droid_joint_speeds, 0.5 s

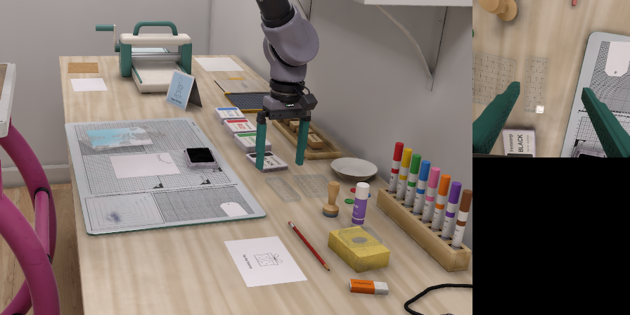R joints 9 59 19 91 -40 41 -80, 846 -50 845, 0 0 -100, -100 -9 0, 80. Camera 404 -1141 1328, 28 88 -38, 96 -28 6

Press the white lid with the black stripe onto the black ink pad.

[-0.37, 0.16, 0.01, -0.35, -0.01, 0.19, 0.10, 0.00]
